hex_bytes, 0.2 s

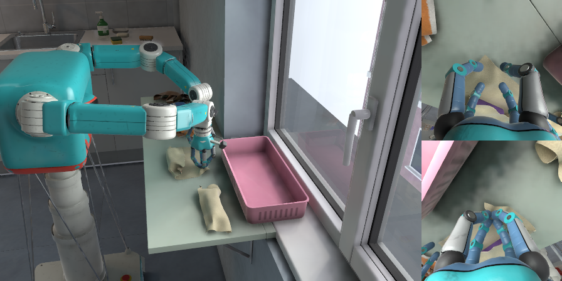R -34 736 1205, 0 100 -1, -98 0 -18, 7, tips 0 -9 123, 7 0 123, 0 11 123, -6 0 124. L -47 734 1363, -2 100 -1, 100 2 7, 43, tips 0 28 123, 28 0 123, 0 -28 123, -28 0 123. Base. Camera 768, 0 47 88, 100 1 0

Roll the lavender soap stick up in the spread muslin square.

800800800800800800FFF8008008008008008008008008008008008007D07FF89B800800800A8F800800800800800800800800800800800800800800800
